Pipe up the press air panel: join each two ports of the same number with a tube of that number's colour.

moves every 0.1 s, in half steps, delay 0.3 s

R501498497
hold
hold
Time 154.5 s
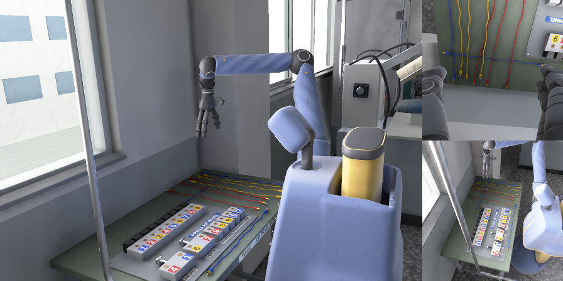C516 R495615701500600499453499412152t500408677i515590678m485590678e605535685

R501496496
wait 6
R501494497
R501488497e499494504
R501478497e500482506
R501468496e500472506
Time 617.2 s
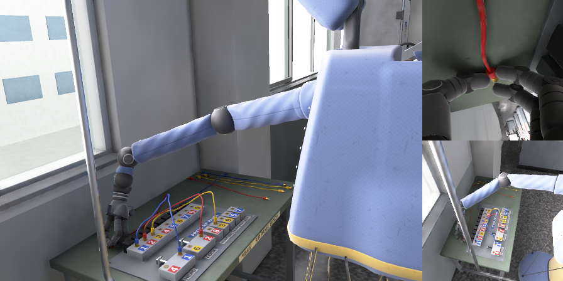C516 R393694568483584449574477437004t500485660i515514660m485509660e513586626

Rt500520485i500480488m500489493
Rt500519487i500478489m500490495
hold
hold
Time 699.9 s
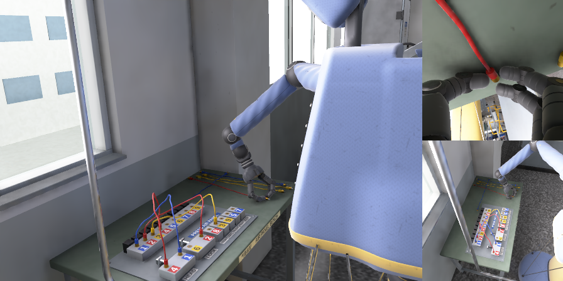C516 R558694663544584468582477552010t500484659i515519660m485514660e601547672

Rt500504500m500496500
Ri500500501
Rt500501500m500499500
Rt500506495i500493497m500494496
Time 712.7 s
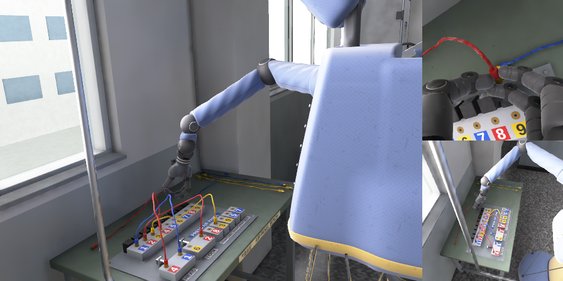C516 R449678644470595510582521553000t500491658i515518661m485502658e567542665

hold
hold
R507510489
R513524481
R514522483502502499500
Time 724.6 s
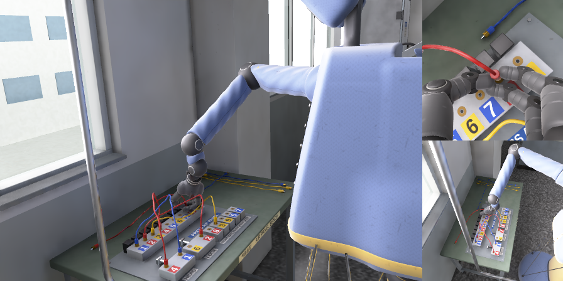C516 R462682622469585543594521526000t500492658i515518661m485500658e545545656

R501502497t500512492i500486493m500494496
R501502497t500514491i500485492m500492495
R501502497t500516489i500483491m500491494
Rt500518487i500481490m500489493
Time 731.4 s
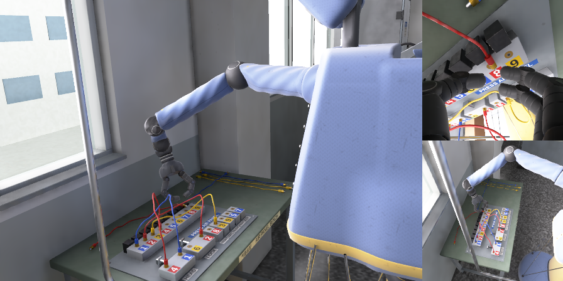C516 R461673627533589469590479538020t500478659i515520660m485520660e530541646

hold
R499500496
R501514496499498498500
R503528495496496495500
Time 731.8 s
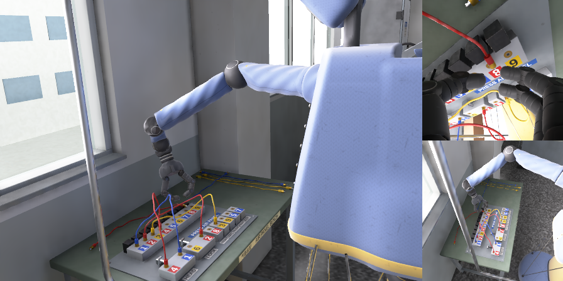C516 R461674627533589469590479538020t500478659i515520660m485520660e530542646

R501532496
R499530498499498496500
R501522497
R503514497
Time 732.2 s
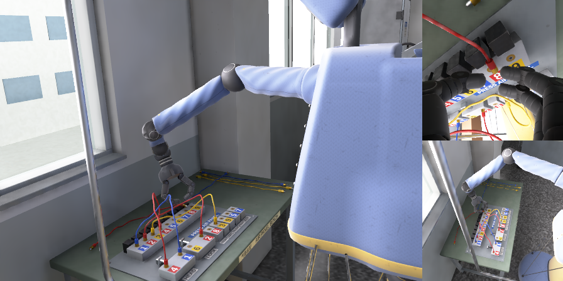C516 R461679627536588468589478540020t500478659i515520660m485520660e526546643

R503506497
hold
hold
R506504498t500498502
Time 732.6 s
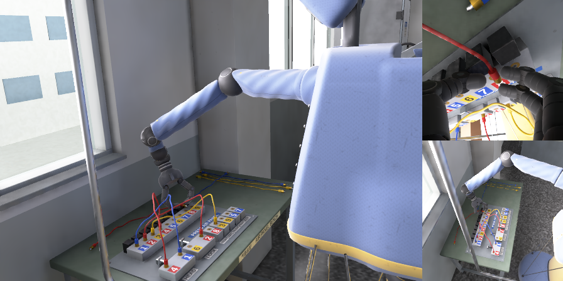C516 R460683627537587468588477541019t500479657i515520660m485520660e524549642

R508504498499498498500
hold
R507506496t500498503
hold
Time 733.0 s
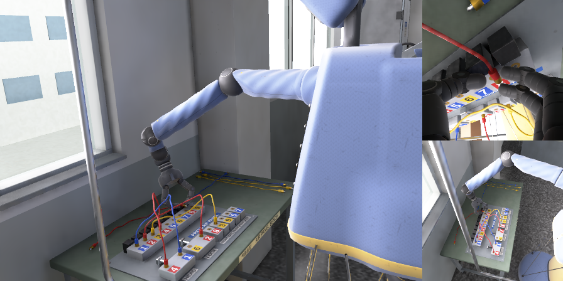C516 R461683627537587468588478541019t500479657i515520660m485520660e524549642

hold
Rt500504502i500495501m500495500
Rt500504501
Ri500495500m500495500
Rt500503501i500495501m500495500
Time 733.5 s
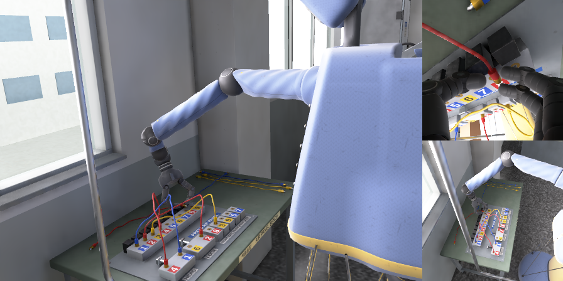C516 R461683627537587468588478541019t500479658i515520660m485520660e524549642

Rm500495500
Rt500503501m500495500
Rt500503500i500496501m500495500
Rt500504500m500495500
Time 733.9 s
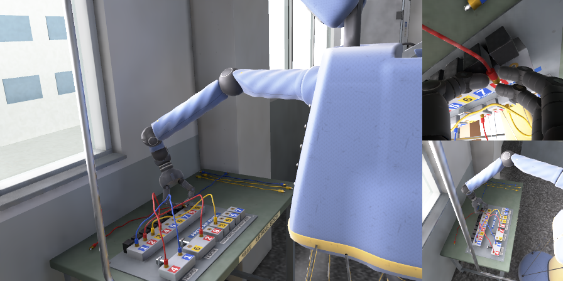C516 R461683627538587468588477541008t500484658i515517659m485514660e524549641

Rt500504500
Rt500502498i500497499m500498498
Rt500510492i500490495m500492494
Rt500517486i500483491m500486490
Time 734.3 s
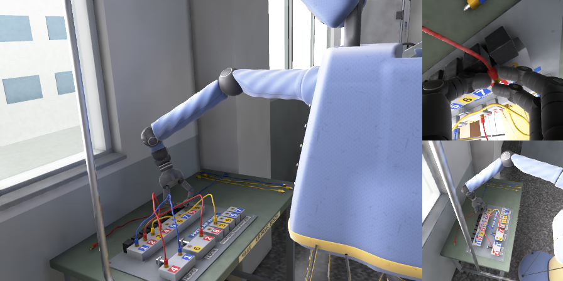C516 R461683627538587469588476541002t500488659i515517659m485508660e524549641

Rt500518486i500481491m500486491
Rt500517488i500480491m500489494
Ri500479491
hold
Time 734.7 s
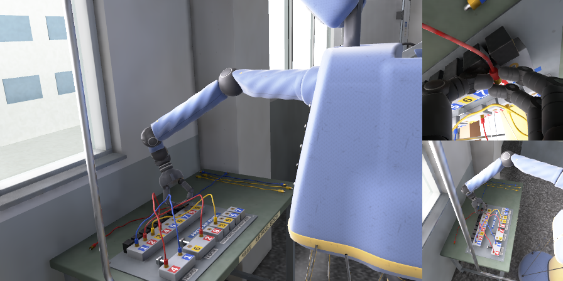C516 R461683627538587469588476541000t500491656i515517658m485501655e523549641

Rt500517488m500490494
R501496496501500504500t500515491i500481493m500492496
R501482496507500510500t500512493i500484494m500494497
R496474499514498519500t500510493i500486494m500496497
R482472503519494528500t500508495i500489495m500498499
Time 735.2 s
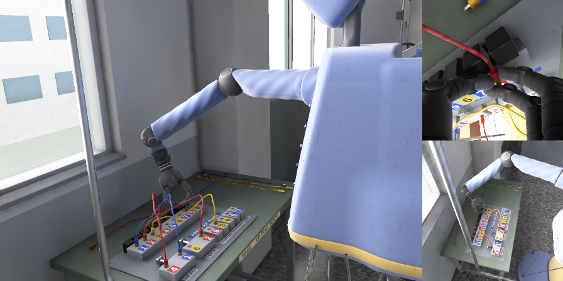C516 R461683627538587469588476541000t500491656i515517659m485500656e525548642

R471478507523492535500t500506496i500490496m500499500
R463482509525492538500t500507495i500489495m500498499
R464486511525492540500t500508494i500488494
R462488512525492540500t500510494i500487494m500496498
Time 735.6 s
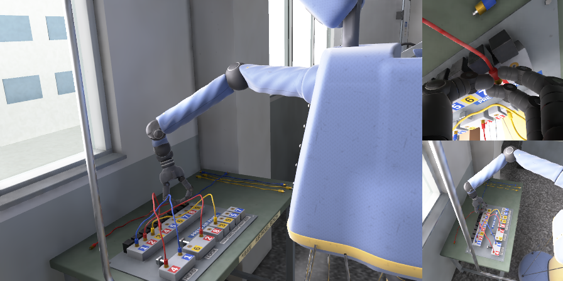C516 R458679628523595481590486542000t500491658i515516660m485501657e537541650

R465494509523492541500
R469502508521492540500t500509495
R475506508515494535500e543516522
R483506505510494526500
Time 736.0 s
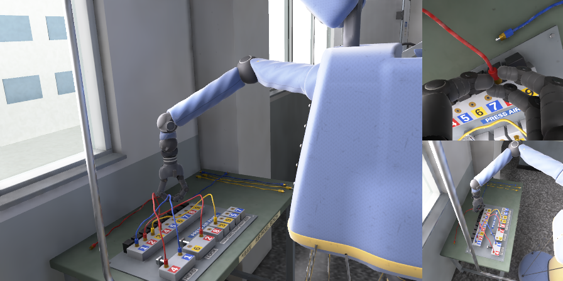C516 R448677632495600500588505547000t500490658i515516660m485501657e548538657

R490502503508496519500
R498500501
R499498498t500508496i500489495m500498499
Rt500506497i500490496m500499500
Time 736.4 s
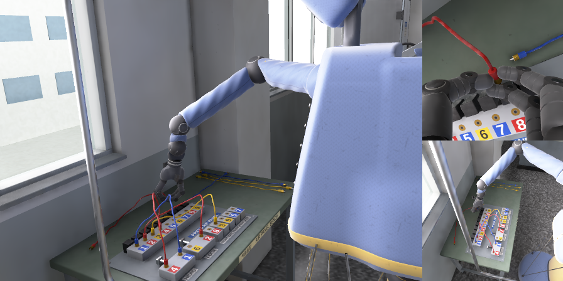C516 R443678634472596509583519552000t500490658i515516660m485501657e555540660

Ri500490495
R508506493t500504498i500492496m500501500
R521522487t500505497i500491495m500500499
R525524486t500506496i500490495m500499499
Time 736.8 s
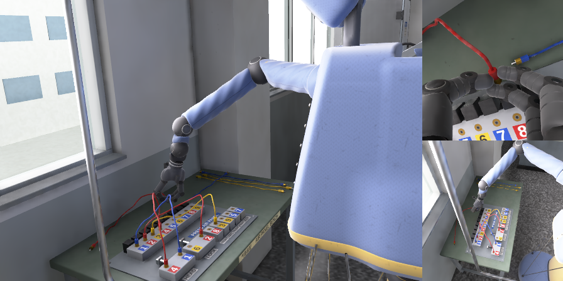C516 R442678634470595510583520553000t500490659i515515661m485501658e556540661

R517514488
R512504490
R508500493
R506498494t500507496i500490494m500498499
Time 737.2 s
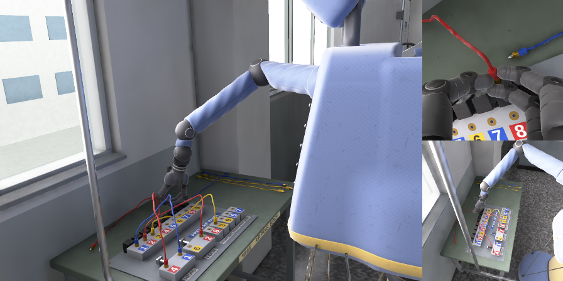C516 R446683632470595510583520553000t500490659i515515661m485502658e558543662

R508498493t500506496m500499499
R508498493t500507496i500489494m500498499
R510498493t500508495
R510496493t500510494i500488493m500497498
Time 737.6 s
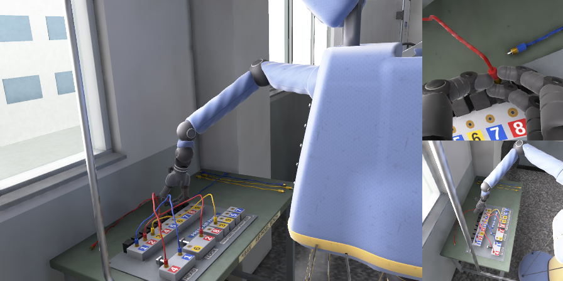C516 R448683631470595510583520553000t500490659i515515661m485501658e558543662

R512494492
R512492492
R512492492m500497498
R510494493
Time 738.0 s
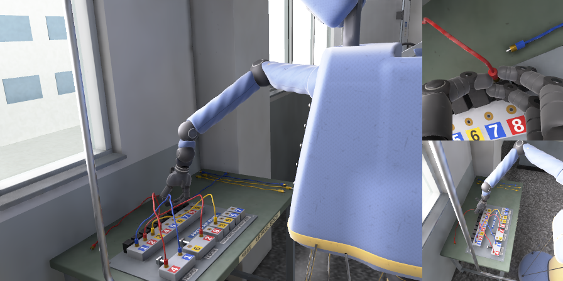C516 R449683630470595510583520553000t500489660i515516661m485501658e560543662

hold
R503496495
hold
hold
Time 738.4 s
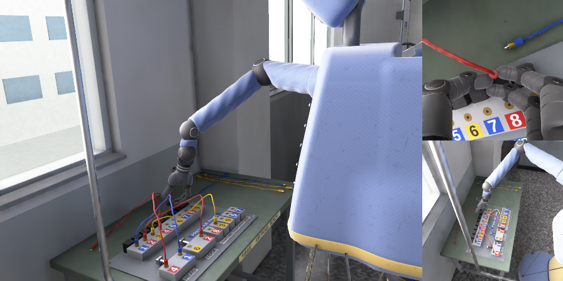C516 R451682630470595510582521553000t500489660i515516661m485501658e561542663

hold
Rt500516489i500482490m500493495
Rt500522483i500478486m500488491
Ri500477486
Rt500523483i500476485m500488491
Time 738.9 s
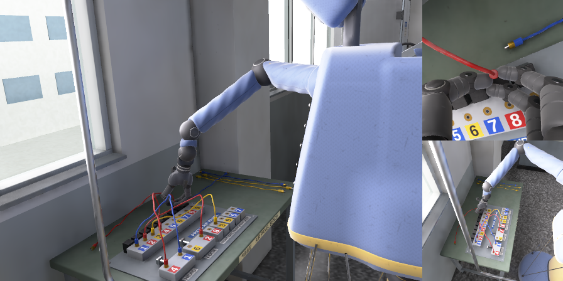C516 R451682630470595510583521553000t500489660i515516661m485501658e561542663

hold
Rm500488491
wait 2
R505494494
R505490494
R503484495
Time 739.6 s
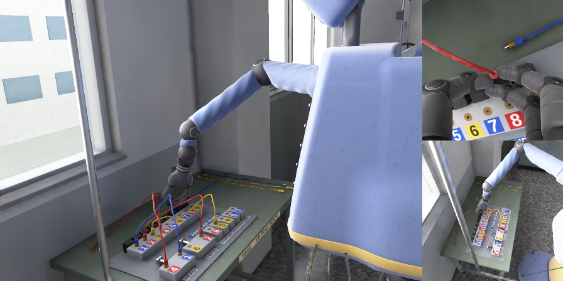C516 R450682630470595510583521553000t500489660i515516661m485499658e561542663

R503480497500502500500
R508482493505512503500e492488496
R515484489511526503500e478490490
R517486488518534503500t500518487i500477486m500490492
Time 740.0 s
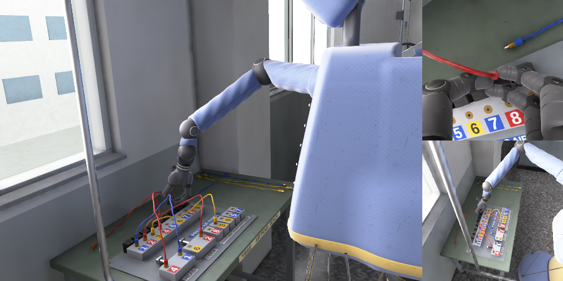C516 R451680629470595510583521552000t500490660i515517661m485499658e561541663

R516486491520536502500t500520485i500475484m500488491
R514488491517532501500
R512490492513524500500
R507492496508514500500
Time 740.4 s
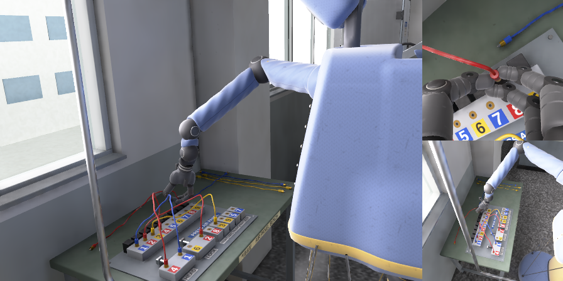C516 R454677628471592527592519534000t500491659i515516661m485499657e554539660

Rt500519486i500476485m500489492
Rt500516489i500478487m500492494
Rt500513492i500481489m500494496
Rt500510494i500484491m500497497
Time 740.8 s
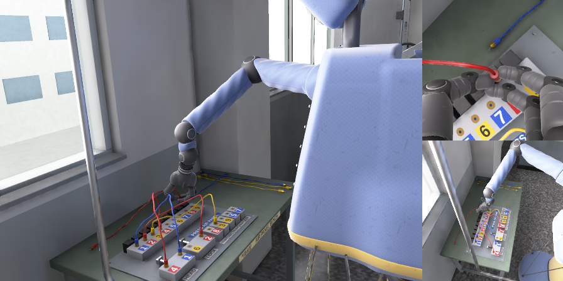C516 R456676628474590536595518524000t500491659i515516661m485499657e549539657

Rt500509495m500497498
hold
hold
hold
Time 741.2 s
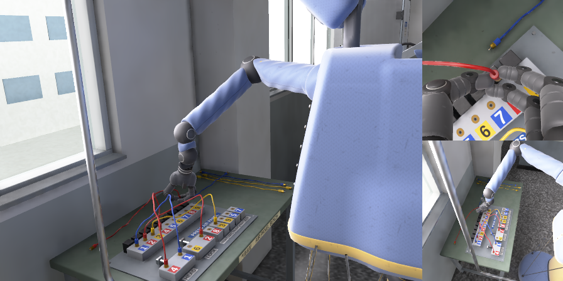C516 R456676628475590536595517524000t500491659i515516661m485500658e548539657

hold
hold
hold
hold
hold
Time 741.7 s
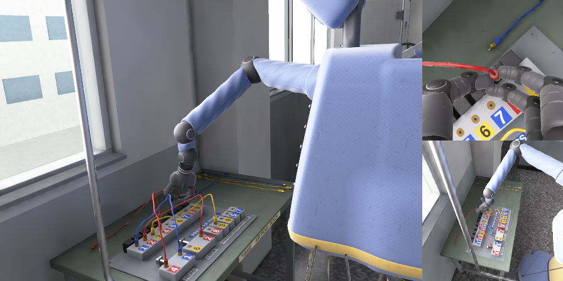C516 R456676628475590536595517524000t500490659i515516661m485500658e548539657

hold
hold
hold
hold
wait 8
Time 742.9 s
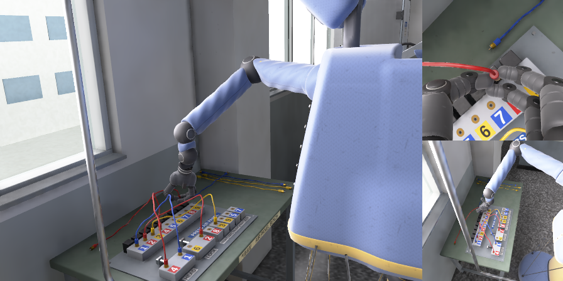C516 R456676628475590536595517524000t500490660i515516661m485500658e548539657

hold
hold
hold
hold
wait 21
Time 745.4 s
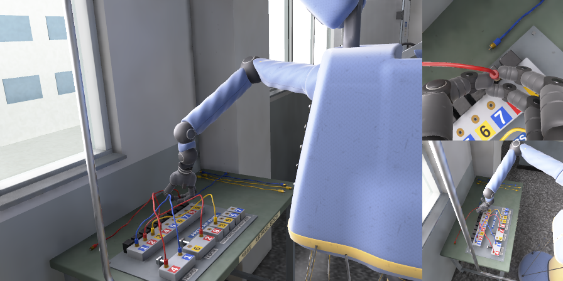C516 R456676628475590536595517524000t500490660i515516661m485500658e548539657

hold
hold
hold
hold
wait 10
